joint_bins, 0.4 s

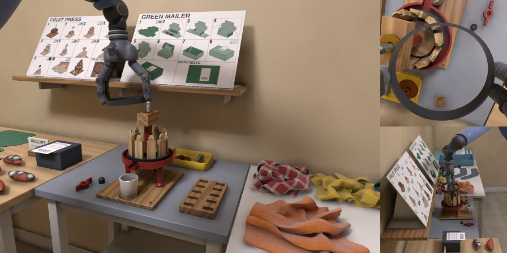R joints 144 4 -121 96 -67 49 56, 691 77 285, 3 -10 -99, -47 88 -10, 123, tips 0 -76 177, 15 69 178, -15 69 178. Torso joints 453. Base. Camera 141 -580 395, 79 56 -24, 59 -81 3

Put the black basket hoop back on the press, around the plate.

126 151 126 136 127 124 141 180 128 128 128 128 128 128 128 128 128 128 128 128 128
